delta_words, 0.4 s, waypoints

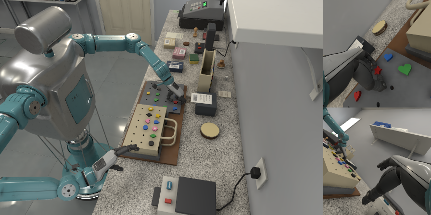R -132 705 408, 65 63 41, 52 -77 37, 96, tips 15 -12 123, 21 106 124, 4 106 125. L 82 836 848, -4 100 2, -92 -4 39, 21, tips 17 -22 106, 17 -72 108, 6 -44 74. Base. Camera 859, 0 72 70, 100 0 0

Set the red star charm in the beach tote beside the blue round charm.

R right 0 L right 0 close 5t500497500i501505500m501500501 B500500500
